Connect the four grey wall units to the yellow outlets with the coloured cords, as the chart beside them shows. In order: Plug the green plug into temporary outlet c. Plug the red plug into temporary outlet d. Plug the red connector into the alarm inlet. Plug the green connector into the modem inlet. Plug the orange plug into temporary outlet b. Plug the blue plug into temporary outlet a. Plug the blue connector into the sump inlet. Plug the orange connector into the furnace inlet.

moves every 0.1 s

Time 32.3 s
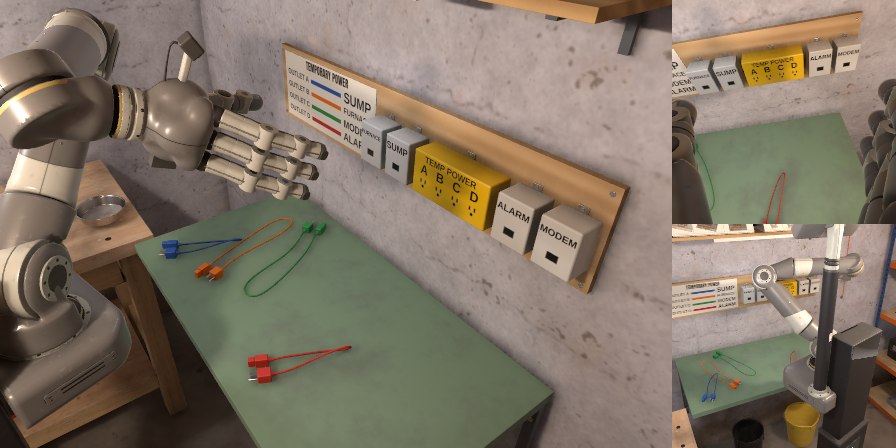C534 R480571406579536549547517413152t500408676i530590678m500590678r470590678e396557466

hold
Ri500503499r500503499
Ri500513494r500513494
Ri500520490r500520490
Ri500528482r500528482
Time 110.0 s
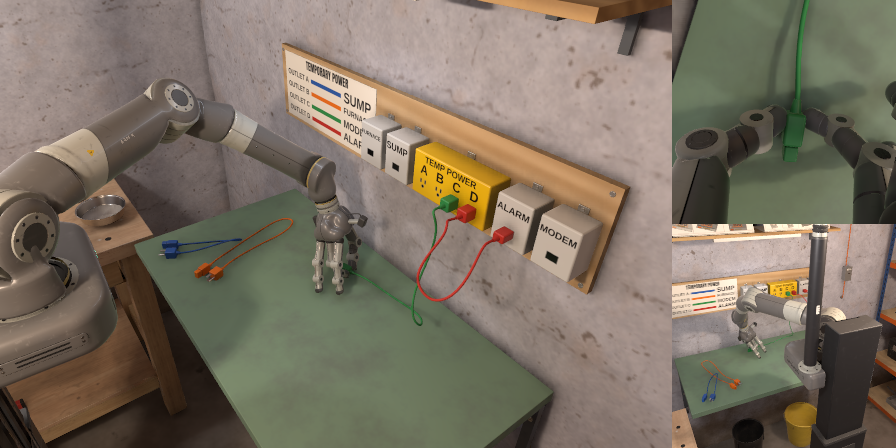C534 R509713512531594484443505418011t500492674i530595676m500526677r470604671e417591483

R476472484501504500500t500519490i500498501m500461483r500491504
R468471478500507500500t500514493i500496502m500469487r500491504
R463481474499511500500t500509496m500476492r500493503e469469501
R460497473499515500500t500513494i500499501m500471489e472483502
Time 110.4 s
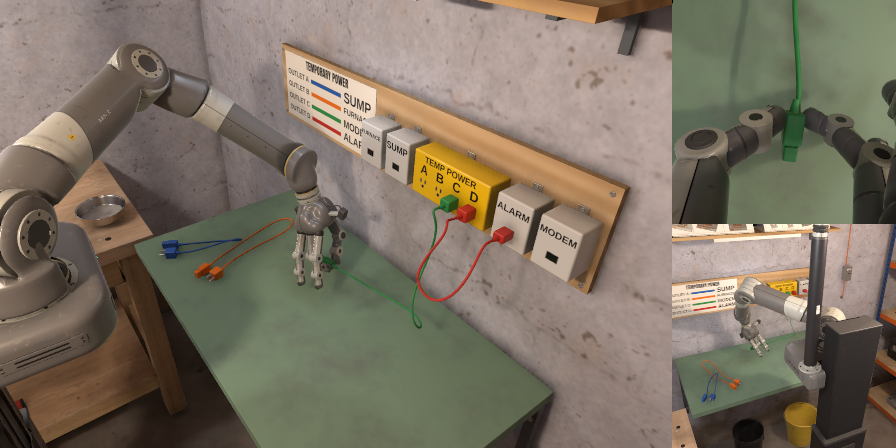C534 R496702503530594483436506424012t500491674i530592677m500526677r470594676e405575484

R464514475499515500500t500517492i500501499m500467486r500499501
R474527482499512500500t500520490i500502499m500463483
R485531489499508501500t500523488m500460480r500501499
R493528495499504501500t500525486m500456477
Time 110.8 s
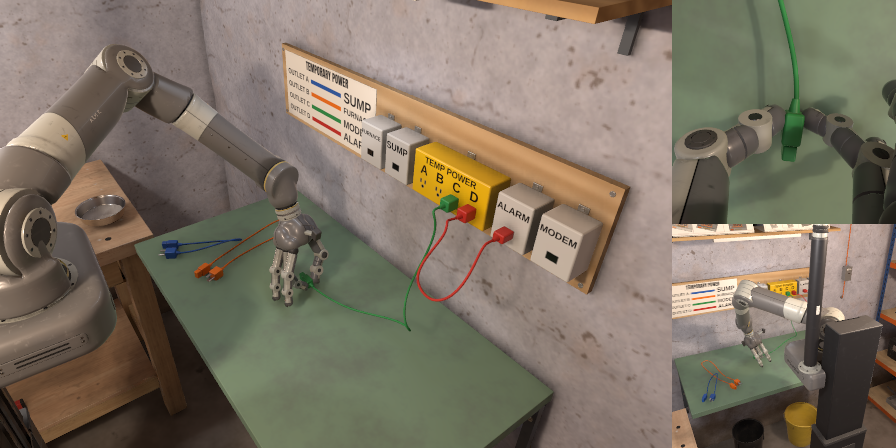C534 R484712495526594477423506437011t500490675i530593677m500525677r470593677e399579486

R498518498
R498511499t500524486m500461481r500498501
Rt500526485m500457478
hold
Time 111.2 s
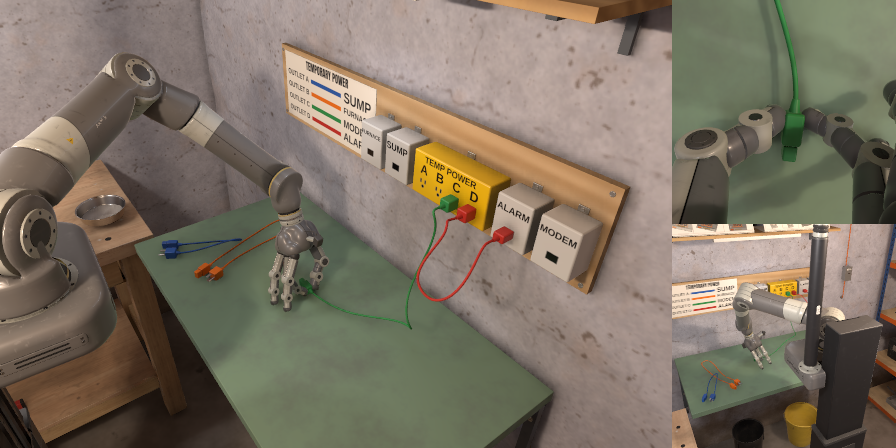C534 R484715495523594475422502437011t500491674i530594677m500525677r470596675e401582486

Rr500498501
hold
R500500500500500500500
hold
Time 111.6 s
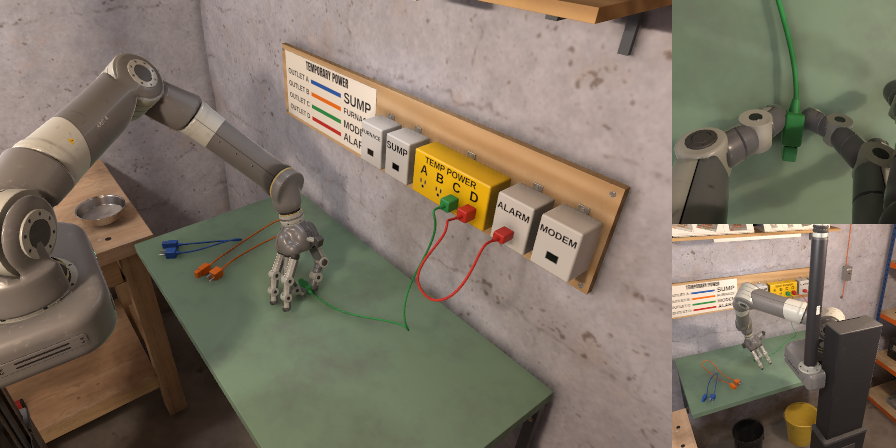C534 R483715494521594474422500437011t500491674i530594677m500525677r470595676e403582486

hold
hold
hold
hold
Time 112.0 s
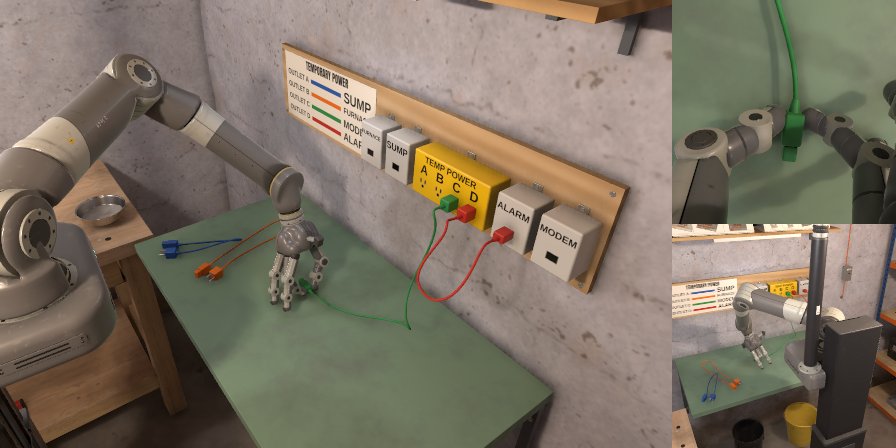C534 R484715495522594475422501437011t500491674i530594677m500525677r470595676e402582486

hold
R500501500501500499500t500516492m500472489
R499504499501500497500t500503499m500495499r500499500
R498506499502500496500t500499500m500501500r500499500
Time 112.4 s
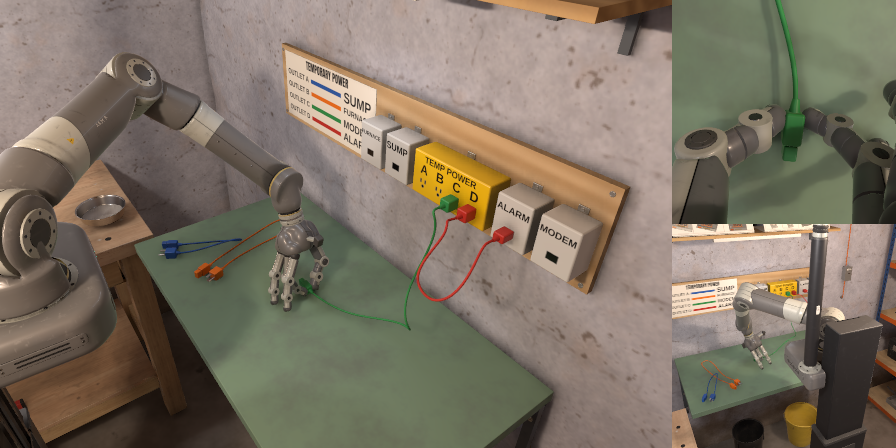C534 R484715495523594475422502437012t500490674i530594677m500526677r470596675e401582486

Rt500497500m500502500
Rt500496500m500502500r500499501
Rt500491500i500506497m500505500r500505499
Rt500478500i500516491m500511500r500516492
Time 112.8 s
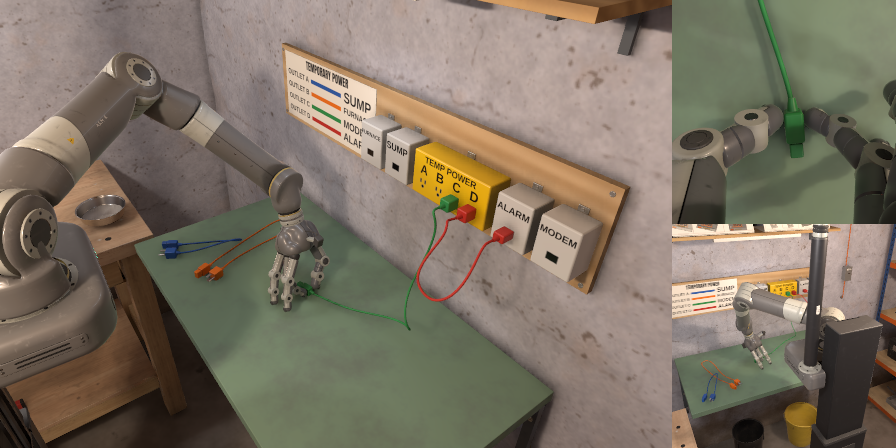C534 R484715495523594476422502437020t500486675i530595676m500529678r470597674e402581486

Rt500481501i500517491m500509500r500517490
Ri500516490m500503500r500522484
R500502499501500497500i500514490m500499500r500520484
Ri500513490m500499501r500512491
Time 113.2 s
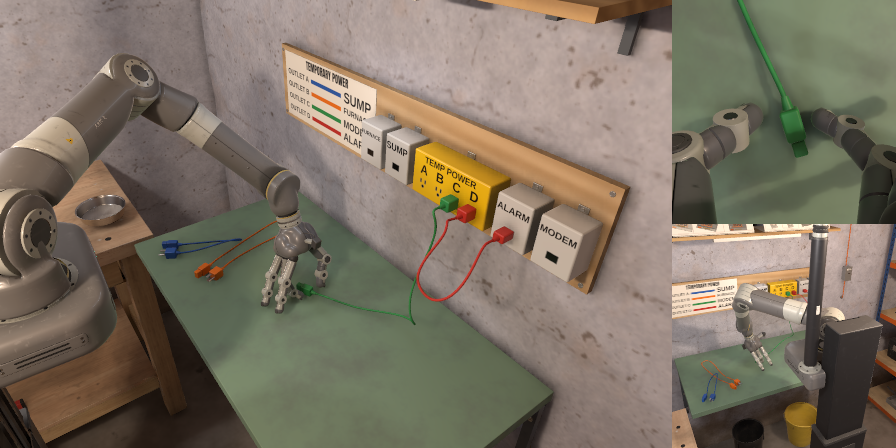C534 R483716494525594476422505437044t500468676i530614665m500535677r470621659e400582486

R500501500i500509493m500499501r500504497
Ri500506496m500499501r500498502
Ri500503498m500499501r500498502
R500501500
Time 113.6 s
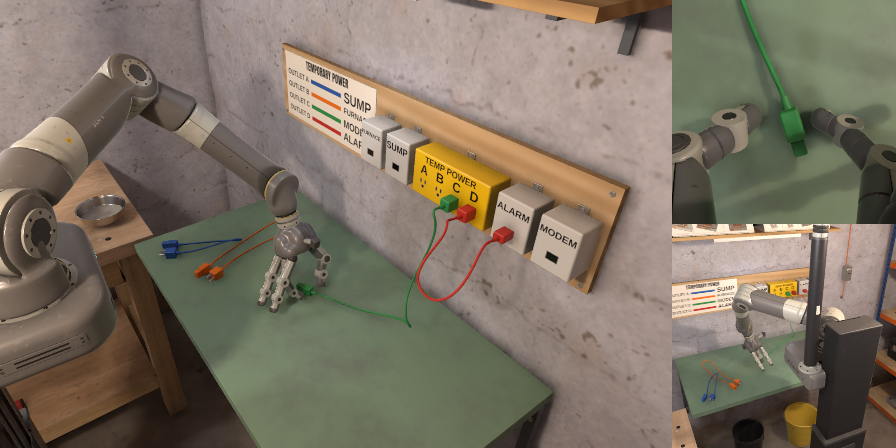C534 R483716494526594476422505437044t500467676i530624657m500535678r470625657e399582486

hold
hold
R500496501
R499489501
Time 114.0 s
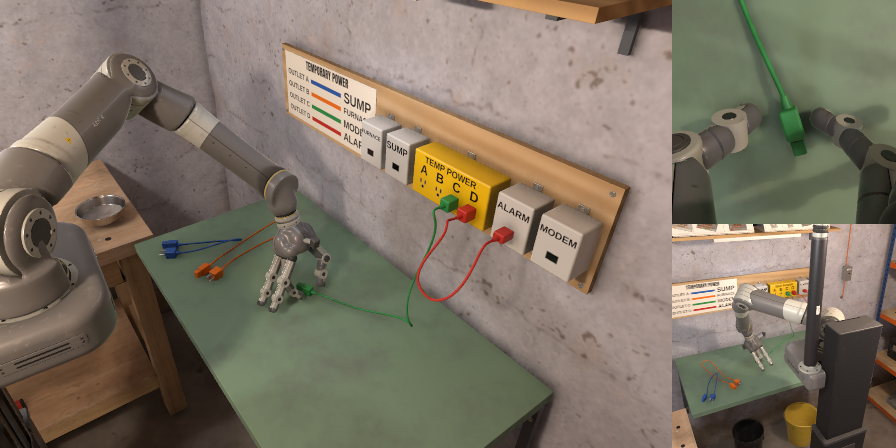C534 R483715494526594476422506437044t500467676i530625657m500534678r470625657e399581486

R497478502m500498500
R495469503501501500500m500497500
R492462501504504498500
R488461497507506496500
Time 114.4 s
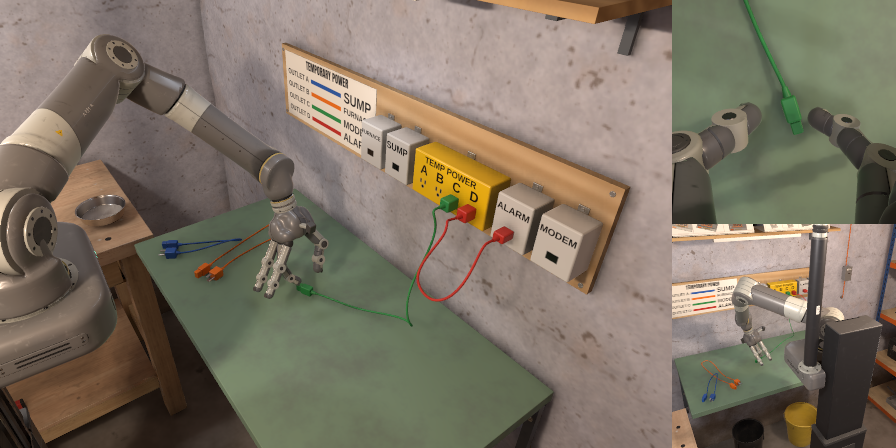C534 R481703495527594479421509439041t500467676i530625657m500532678r470625657e394571484

R486473492510508495500
R486488488512510494500
R487497487513511494500
R487499487513511493500
